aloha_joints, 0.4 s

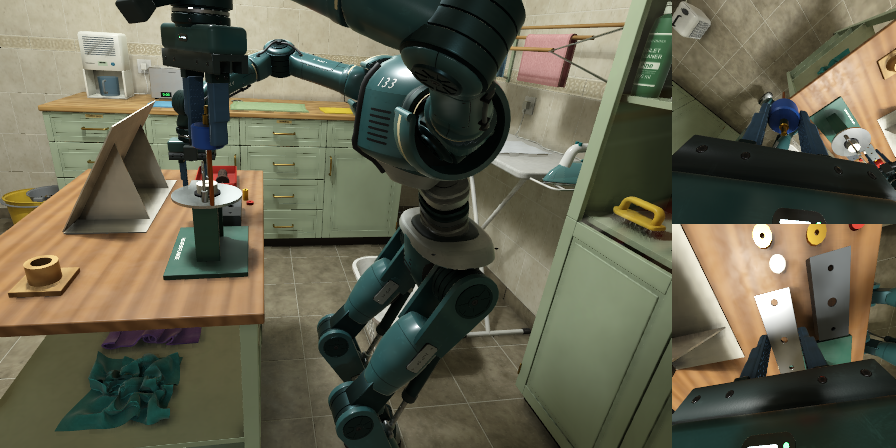R joints 106 36 -124 83 -73 69 -51, 529 -232 101, -1 -1 -100, -100 -1 1, 40. L joints 136 58 -112 97 115 -105 76, 421 318 356, 1 0 -100, 62 -79 0, 39. Torso joints 380. Base. Camera 353 859 469, -17 -90 -40, -99 16 6
[2.367, 1.007, -1.947, 1.697, 2.007, -1.824, 1.331, 0.35, 1.848, 0.625, -2.162, 1.451, -1.278, 1.199, -0.882, 0.36, 0.380, 0.000, 0.000, 0.000]

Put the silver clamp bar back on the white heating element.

[2.367, 1.008, -1.946, 1.698, 2.007, -1.824, 1.331, 0.00, 2.016, 0.604, -2.102, 1.477, -1.175, 1.370, -0.853, 0.00, 0.380, 0.000, 0.000, 0.000]
